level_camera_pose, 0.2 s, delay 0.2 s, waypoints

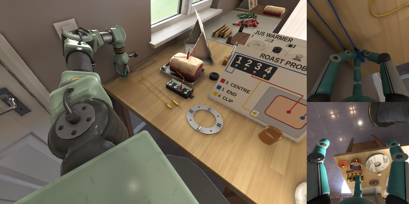R 496 298 -266, 0 100 0, -15 0 99, 142, tips 0 -82 147, 71 41 147, -71 41 147. L -189 519 708, 0 100 0, 75 0 -66, 10, tips 0 17 147, 9 -7 145, -9 -7 144. Base. Head 57 48. Camera 1421, 0 74 67, 100 0 0
R624574183500600500485500599142t500500500i500500500m500500500 L453630427500600500575500434010t500500500i500500500m500500500 B500500500 E500500

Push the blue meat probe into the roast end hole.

L454629426500600502571501430000t500494497i498504498m501503499
